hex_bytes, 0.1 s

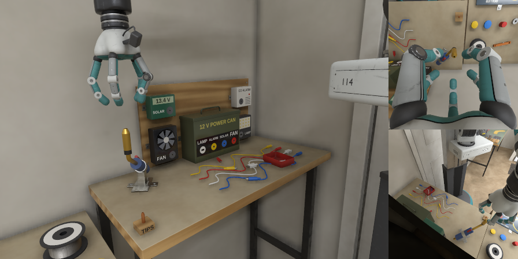R -170 48 569, 1 100 0, -96 1 28, 68, tips 0 -44 147, 39 -13 147, 24 33 147, -24 33 147, -39 -13 147. Camera 1194, -1 23 97, 100 4 0

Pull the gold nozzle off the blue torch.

7F4810856800800800A0780080F7E67BF8197E67E47CA7E681C7C97E68458177E6
